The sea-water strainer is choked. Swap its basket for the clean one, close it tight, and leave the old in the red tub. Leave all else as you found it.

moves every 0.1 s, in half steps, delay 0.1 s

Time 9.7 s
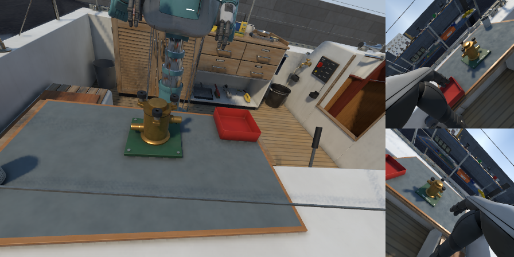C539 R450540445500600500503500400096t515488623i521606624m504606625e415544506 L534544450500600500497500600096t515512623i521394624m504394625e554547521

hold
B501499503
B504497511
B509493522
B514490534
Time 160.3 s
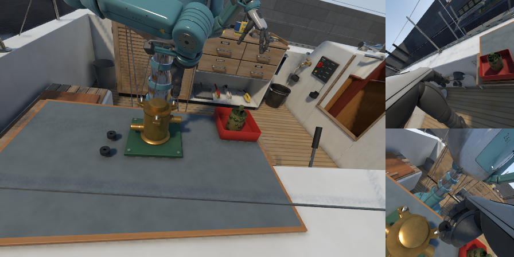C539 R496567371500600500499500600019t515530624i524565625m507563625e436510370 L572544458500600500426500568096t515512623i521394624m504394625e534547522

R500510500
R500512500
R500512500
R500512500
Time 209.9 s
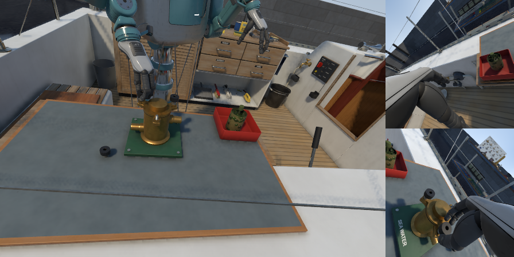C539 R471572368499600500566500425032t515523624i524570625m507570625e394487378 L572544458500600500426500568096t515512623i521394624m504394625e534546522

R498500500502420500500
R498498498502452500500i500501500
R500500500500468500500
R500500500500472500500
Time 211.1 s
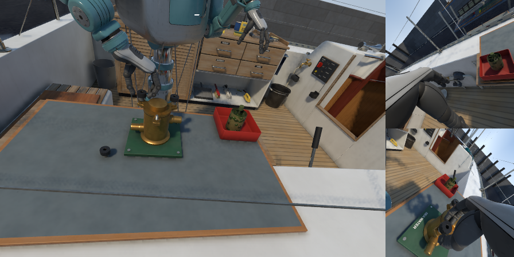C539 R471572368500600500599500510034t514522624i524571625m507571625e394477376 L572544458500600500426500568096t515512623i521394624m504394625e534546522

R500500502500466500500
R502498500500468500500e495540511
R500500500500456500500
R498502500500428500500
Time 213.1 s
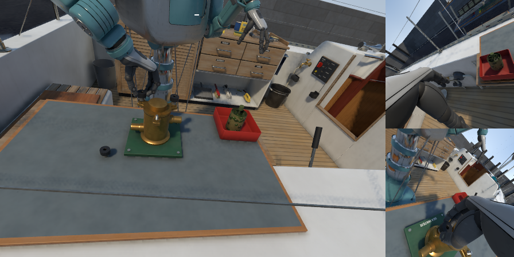C539 R471572368500600500588500547020t514529623i524564625m506564624e395493379 L572544458500600500426500568096t515512623i521394624m504394625e534546522

R500500500500566500500
R500500500500548498500
R500500500500534498500
R500500500500528500500
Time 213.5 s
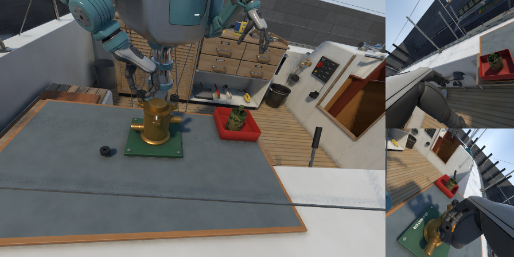C539 R471572368500600500600500505020t515529623i524564625m506564624e394477376 L572545458500600500426500568096t515512623i521394624m504394625e534546522

R500500500500528500500
R500500500500530500500
R500500500500530500500
R500500500500532500500
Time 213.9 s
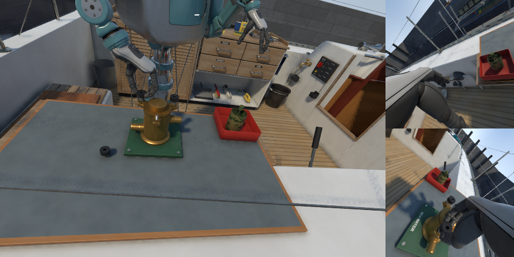C539 R471572368500600500599500485020t514529623i524564625m506564624e395474375 L572544458500600500426500568096t515512623i521394624m504394625e534546522

R500500500500544500500
R500500500500556500500
R502498498500562498500
R502498498500574498500
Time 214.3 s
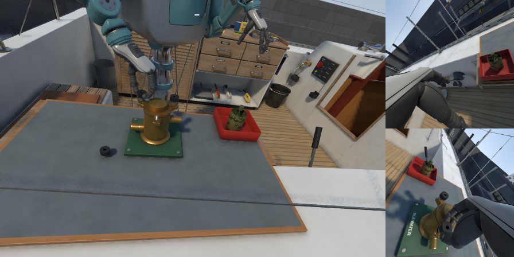C539 R471572368499600500588501452020t514529623i524564625m506564624e394476376 L572544458500600500426500568096t515512623i521394624m504394625e534546522

R502498498500590500500
R502498498500600500500
R502498498500604500500e520626532
R500498498498604500500
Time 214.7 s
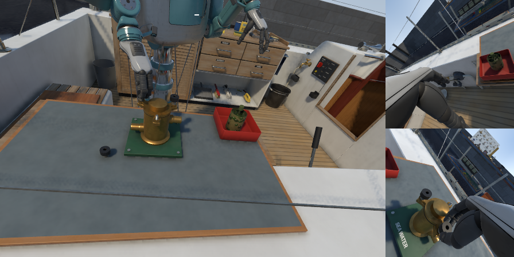C539 R471572368500600501539500408020t514529624i523564625m506563624e394491379 L572544458500600500426500568096t515512623i521394624m504394625e534546522

R500498498498604500500t503517495i499491498e559626535
R500498500500578500500t501508498i500496499m500497499
R502498500500538502500t499500500i500501500m500501500
R500498500500502502500t500499500
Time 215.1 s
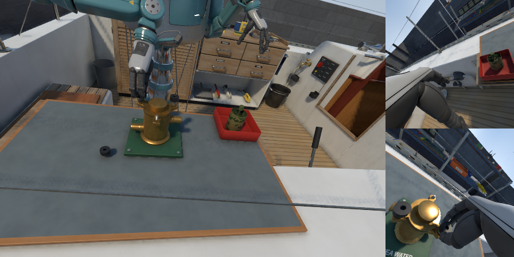C539 R471572368500600500478500403021t514528624i524564625m507564625e403515386 L572545458500600500426500568096t515512623i521394624m504394625e534546522

R500500500500476500500t500499500i499502500m500501500
R500502498500442500500t501498500i500502500m500502500
R500502498500410500500t500496500i500504500m500504500
R500500500500394500500
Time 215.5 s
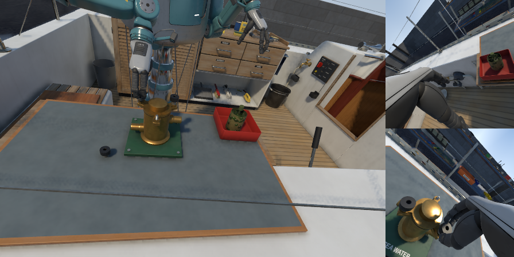C539 R471572368500600500505500400026t514525624i524567625m507566625e400510385 L572544458500600500426500568096t515512623i521394624m504394625e534546522

R500500502502388502500t500497500
R498502502502386502500t500499500m500501500
R498502502502388500500i500501500m500502500
R498500500502412500500t501500500
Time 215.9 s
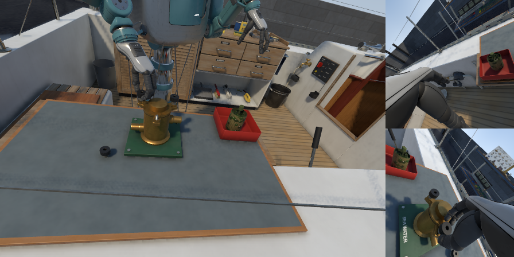C539 R471572368499600500577500436032t514522624i524570625m507569625e394483377 L572544458500600500426500568096t515512623i521394624m504394625e534546522

R498498500502444500500i500501500
R500498500502466500500i500501500
R500500500500472500500
R500502500500472500500
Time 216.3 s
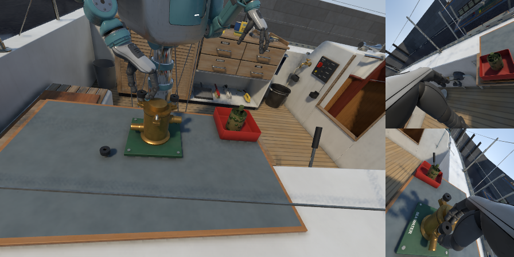C539 R471572368499600500596501471033t515522624i524571625m507571625e394475375 L572545458500600500426500568096t515512623i521394624m504394625e534546522

R500500498500472500500
R498500500500472500500
R500500500500472500500
R500500500500472500500
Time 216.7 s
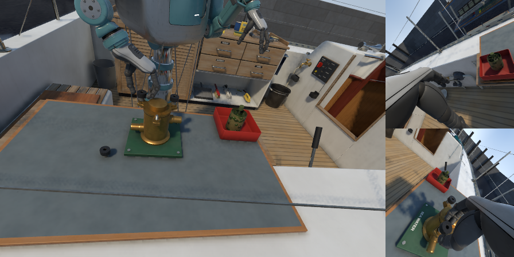C539 R471572368499600500600501491034t515522624i524571625m507571625e395475375 L572544458500600500426500568096t515512623i521394624m504394625e534546522

R500502498500470500500
R500500500500468500500e484536514
R500498502502468500500
R496500502500468500500
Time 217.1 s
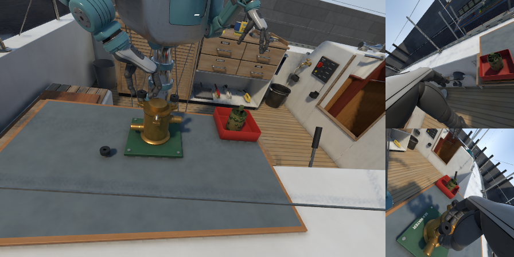C539 R471572368499600500599501513034t515522624i524571625m507571625e394479376 L572544458500600500426500568096t515512623i521394624m504394625e534546522

R502498500500468498500
R502500500500470500500
R500502498500454500500
R500502498500424500500
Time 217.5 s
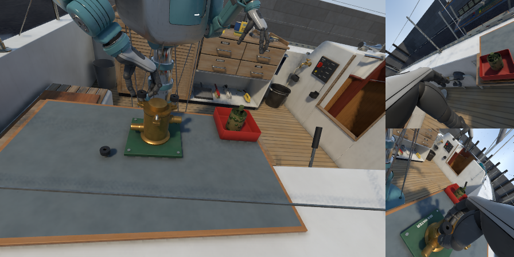C539 R471572368500600500593500536034t515522624i524571625m507571625e392489380 L572544458500600500426500568096t515512623i521394624m504394625e534546523

R502500500500400500500
R502498502500390502500
R500498500500404502500t500504500i500495500m500496500
R500498498500440502500
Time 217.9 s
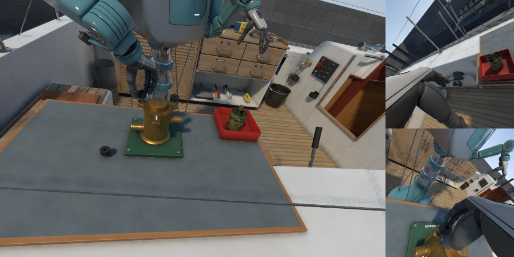C539 R471572368501600501546499589033t515522624i524571625m507571625e402505379 L572544458500600500426500568096t515512623i521394624m504394625e534546523

R498500498498474502500t500504500i500495500m500496500
R498500500498492500500t500503500i500495500m500496500
R500500502500498500500t500503500m500496500
Rt500499500i500499500m500501500
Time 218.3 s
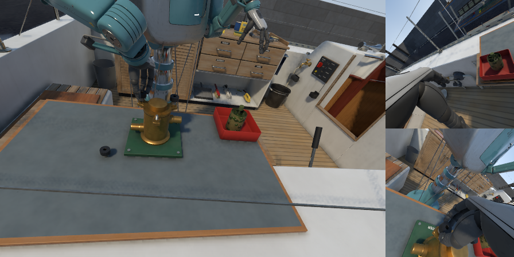C539 R471572368500600500528500596024t515526624i524565626m507565625e409508377 L572544458500600500426500568096t515512623i521394624m504394625e534546523

Rt500507499i499497499m500498499
R500502500500520500500t501515496i499494498m499495498
R498502500500560500500t502520494i499491497m499491497
R498500500500592500500i499491497
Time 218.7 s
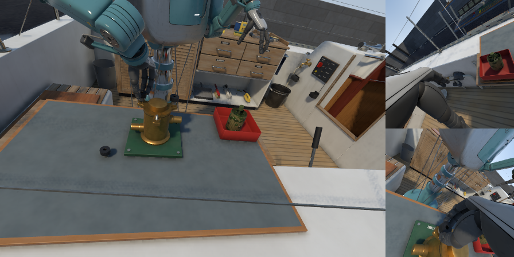C539 R471572368500600500539500592021t515528624i524564625m506564624e408508378 L572545458500600500426500568096t515512623i521394624m504394625e534546523

R500500500500602500500t502519494i499490497m500491497
R500500500500600500500
R498500498498592500500t503519494e457406497
R498500498498584500500
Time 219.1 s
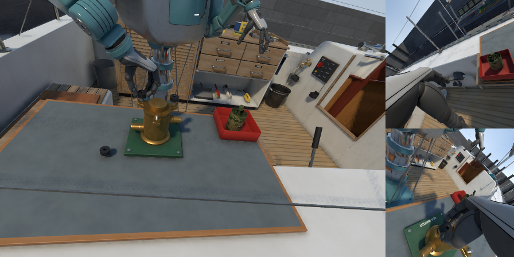C539 R471572368499600500590501543020t514529624i525563625m506565625e394496381 L572545458500600500426500568096t515512623i521394624m504394625e534546523

R500500498500562498500e514404466
R500502498500540498500
R500500498500530500500
R500500500500526500500
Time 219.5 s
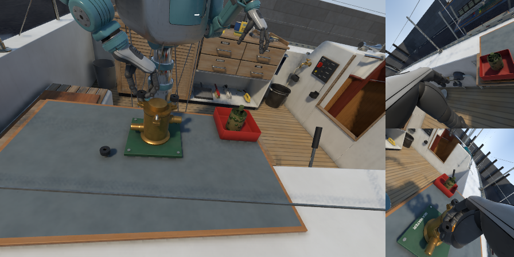C539 R471572368500600500600500503019t515529624i525563625m506565625e394477376 L572544458500600500426500568096t515512623i521394624m504394625e534546522

R500500500500526500500
R500500500500528500500
R500500500500528500500
R500500500500532500500t504518494i497490497m499490496
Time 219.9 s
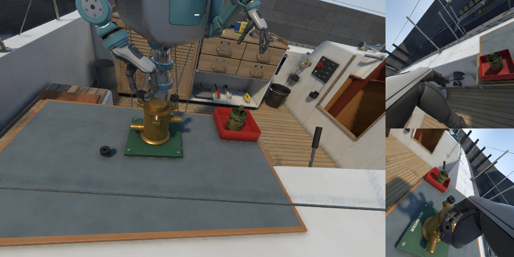C539 R471572368500600500599500484019t514529624i525563625m506565625e395474375 L572544458500600500426500568096t515512623i521394624m504394625e534546522

R500500500500544500500
R500500500500556500500
R502498498500562498500
R502498498500576500500t503514496i499492497m500493497
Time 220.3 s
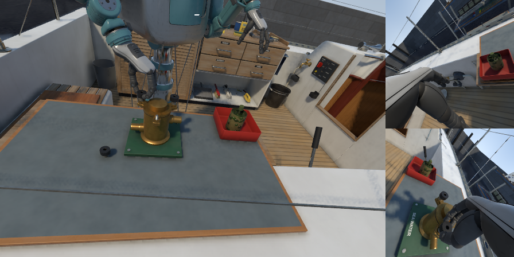C539 R471572368500600500587500451020t515529624i523564625m506564625e394476376 L572544458500600500426500568096t515512623i521394624m504394625e534546522

R502498498500592500500t502512497i499492498m500494498
R500498498498602500500t502515496m500493498
R500498498498604500500t503518495i499491498m500492497e519634540
R500498498500604500500t503520494i498490497
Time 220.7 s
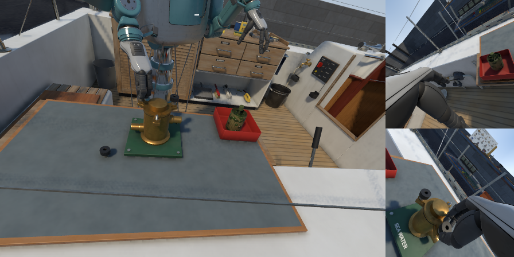C539 R471572368500600500537500407020t516528624i524563625m506563625e393493380 L572544458500600500426500568096t515512623i521394624m504394625e534546522

R500500500500602500500t502517495i498492497m500493497
R500498500500572502500t501507498i499497499m500497499
R500498500500534502500t500499500i500501500m500501500
R500500500500500500500i500501500m500501500
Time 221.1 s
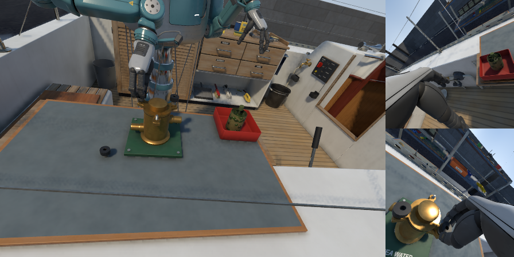C539 R471572368500600500478500403021t515528624i523563625m506564625e403518389 L572544458500600500426500568096t515512623i521394624m504394625e534546522

R500500500500474500500t501498500i500502500m500502500
R500502500500440502500t501498500i500502500m500502500e458428469
R500502498500408502500t500496500i500505500m500504500
R498502500500392500500t499496500i500506500m500505500
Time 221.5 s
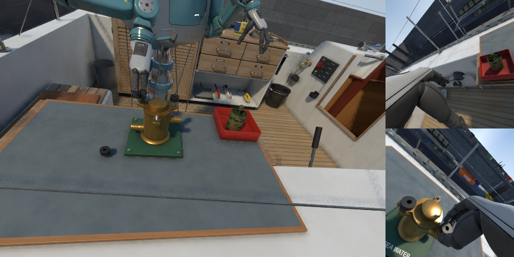C539 R471572368500600500507500400027t516525624i524566625m506567625e399512387 L572545458500600500426500568096t515512623i521394624m504394625e534546522

R498500502502388500500
R500500502502386500500t500499500
R500500502502388500500
R498500502502414500500t500501500
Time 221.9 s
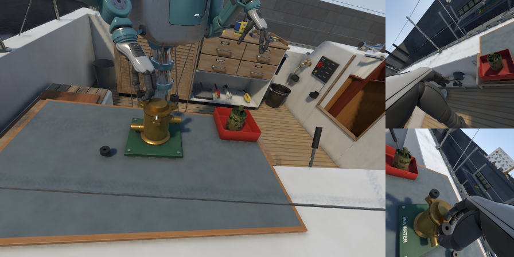C539 R471572368500600500578500437034t515522624i524571625m506571625e393483377 L572544458500600500426500568096t515512623i521394624m504394625e534546522

R498500500502448500500
R498500498500468500500
R500500498500472500500
R500500500502472500500
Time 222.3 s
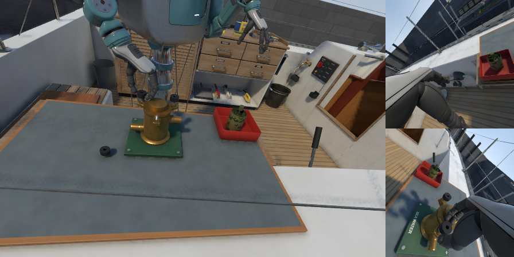C539 R471572368500600500596500471034t515522624i524571625m506571625e395475375 L572544458500600500426500568096t515512623i521394624m504394625e534546522

R500500500500474500500
R500500500500474500500
R500500500500472500500
R500502498500470500500
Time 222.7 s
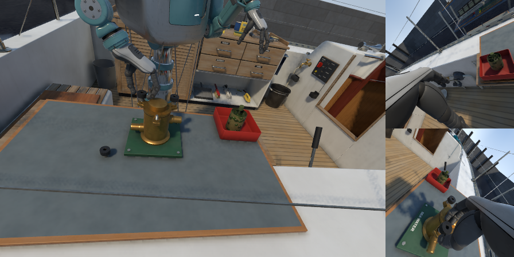C539 R471572368500600500600500491034t515522624i524571625m506571625e395475375 L572544458500600500426500568096t515512623i521394624m504394625e534546522

R500502498500470500500
R500500502500468500500e487530512
R500498502500468500500
R500500502500468500500
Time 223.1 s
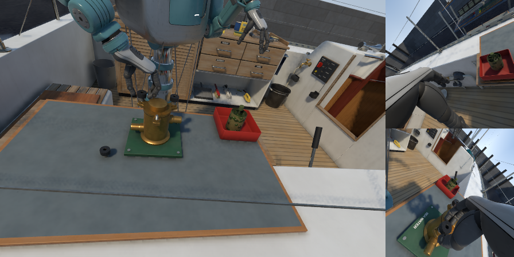C539 R471572368500600500599500513034t515522624i524571625m506571625e394479376 L572544458500600500426500568096t515512623i521394624m504394625e534546522

R502500500500468500500
R500500500500468500500
R498500500500448500500
R498500500500416500500
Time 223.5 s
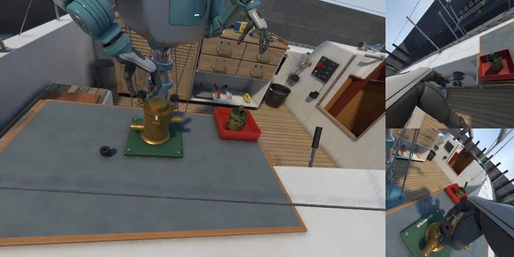C539 R471572368500600500593500537034t515522624i524571625m506571625e392488380 L572544458500600500426500568096t515512623i521394624m504394625e534546522

R502500500500394500500
R502500500500388502500i500499500
R500500500500412502500t500504500i500495500m500495500
R500498500500450502500
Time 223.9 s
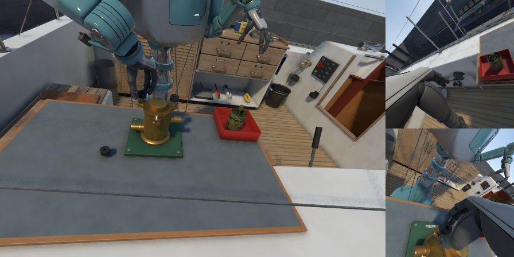C539 R471572368501600500543499590033t515523624i524571625m506571625e403505379 L572545458500600500426500568096t515512623i521394624m504394625e534546522

R498500500498478502500t500504500i500495500m500495500
Rt500504500i500495500m500495500
hold
Rt500499500i500499500m501500500
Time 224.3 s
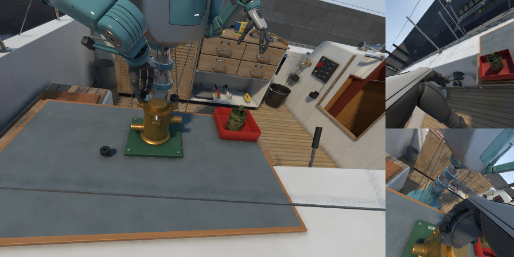C539 R471572368500600500528500596023t516527624i524565626m506565625e409508377 L572544458500600500426500568096t515512623i521394624m504394625e534546522

Rt500508498i499496498m500497498
Rt501516496i499493498m500493497
Rt502520494i499490497m499491496
hold
R498502500t501519494i498489497m500490497
Rm500490497
hold
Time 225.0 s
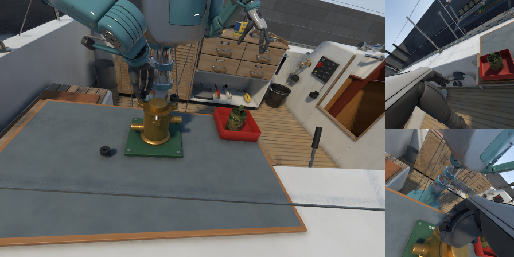C539 R471572368500600500529500596019t516529624i524563625m506564625e409508377 L572544458500600500426500568096t515512623i521394624m504394625e534546522

hold
R500502498500510500500
R500502500500546500500
R498502500500582500500
R498502500500600498500
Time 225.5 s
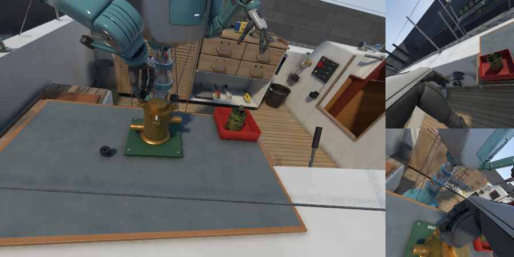C539 R471572368500600500542500591019t515529624i523563625m506563625e405507378 L572545458500600500426500568096t515512623i521394624m504394625e534546522

R500502498500602498500
R500502498500596500500t504519494m500490496e456412499
R498502496498588500500
R498502496498570500500
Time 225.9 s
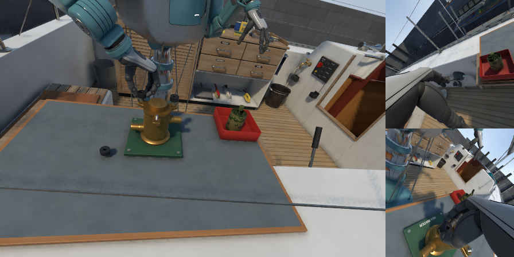C539 R471572368499600500591500541019t514529624i524563625m506564625e392492381 L572545458500600500426500568096t515512623i521394624m504394625e534546522

R500502498500546498500
R500502498500532498500
R500502498500528500500
R500502500500528500500
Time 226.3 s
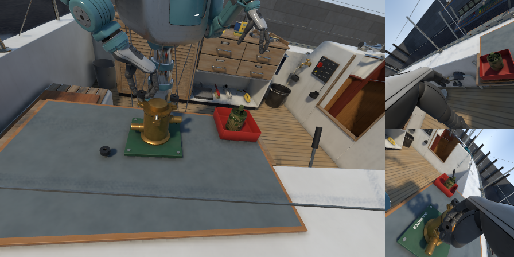C539 R471572368500600500600500503019t515530624i524564626m506564625e395476375 L572544458500600500426500568096t515512623i521394624m504394625e534547522

R498502500500528500500
R498500500500528500500
R500502498500530500500
R500502498500540500500
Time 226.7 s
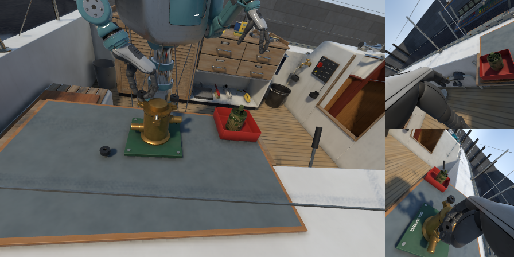C539 R471572368500600500599500483019t515530624i524563626m506564625e395474375 L572545458500600500426500568096t515512623i521394624m504394625e534547522

R500500498500554500500
R500500498500560498500
R500500498500570498500
R500500498500588500500
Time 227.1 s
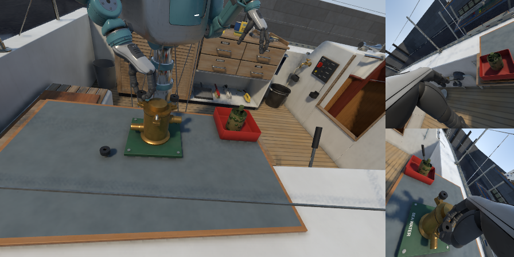C539 R471572368500600500586500449019t515529624i524563626m506563625e394477376 L572544458500600500426500568096t515512623i521394624m504394625e534547522

R500500498500600500500
R500500498498604500500
R500500498498604502500
R500500498500604502500
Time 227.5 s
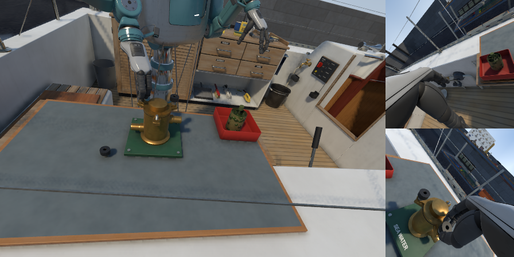C539 R471572368501600500533500406019t515529624i524563625m506563625e394499382 L572544458500600500426500568096t515512623i521394624m504394625e534547522

R500500500500582502500t501510497i499495498m500496498
R500500500500544502500t500501500i500501500m500500501
R500500500498508500500t500499500m500501500e508506499
R500500500498482500500t501499500i500501500m500501500
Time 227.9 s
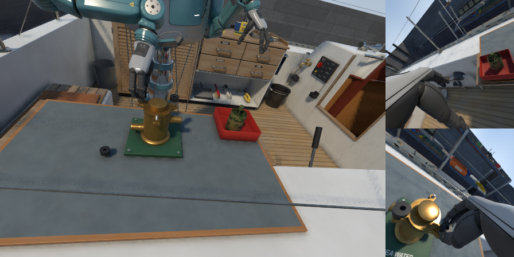C539 R471572368500600501477501403021t515528624i524564625m506564625e404521391 L572544458500600500426500568096t515512623i521394624m504394625e534547522

R500502498500450500500t501498500i500502500m500502499
R500502498500416502500t501498500i500503500m500502500
R498500498500396502500t500495500i500507500m500506500
R498500500502388500500t499495500
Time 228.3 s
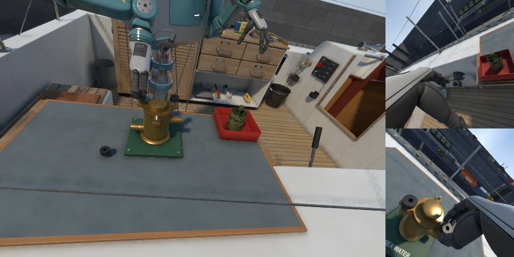C539 R471572368500600500511500401026t516525624i524566626m506566625e397509386 L572544458500600500426500568096t515512623i521394624m504394625e534547522

R500500502502386500500t499497500i500503500
R500500502502386500500t499500500
R498500502502406500500t500501500
R498500500502438500500m501500500
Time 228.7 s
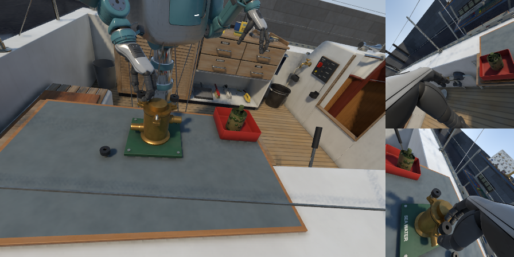C539 R471573368499600500580500440035t515521624i524571625m506571625e394480377 L572544458500600500426500568096t515512623i521394624m504394625e534547522

R500500500500462500500
R500500498500472500500
R500500500500474500500
R500500500500474500500
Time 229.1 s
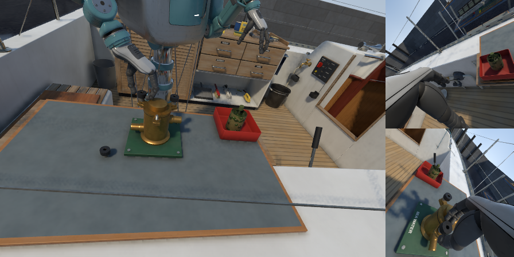C539 R471572368499600500596500472034t515522624i524571626m507571625e395475375 L572544458500600500426500568096t515512623i521394624m504394625e534547522

R500500500502472500500
R498500500500472500500
R500500500500472500500
R500500498500472500500
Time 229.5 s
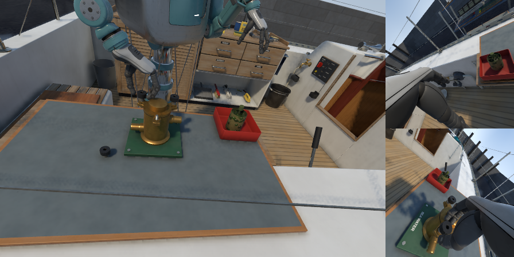C539 R471572368500600500600500492034t515522624i524571626m507571625e395475375 L572544458500600500426500568096t515512623i521394624m504394625e534547522

R500500500500470500500e480538521
R500500502500466500500e479552525
R500500502500466500500
R500500502500468500500
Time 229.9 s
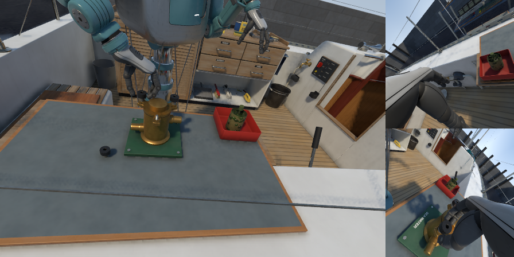C539 R471572368500600500599500514034t515522624i524571626m507571625e393481378 L572544458500600500426500568096t515512623i521394624m504394625e534546522

R500500502500468500500
R500502500500456500500
R500502498500426502500
R502500500500400500500
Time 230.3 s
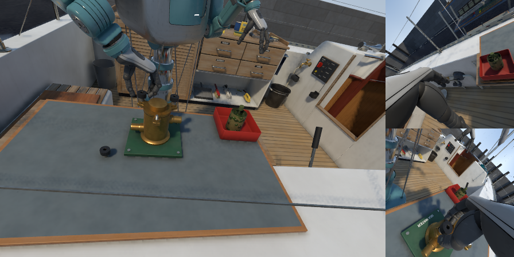C539 R471572368500600500592500540034t515522624i524571626m507571625e392491381 L572544458500600500426500568096t515512623i521394624m504394625e534546522

R502498500500388500500
R500498500500402502500t500504500i500495500m500496500
R500500498500438502500t500505500m500495500
R498500500500470502500t500505500i500494500m500495500
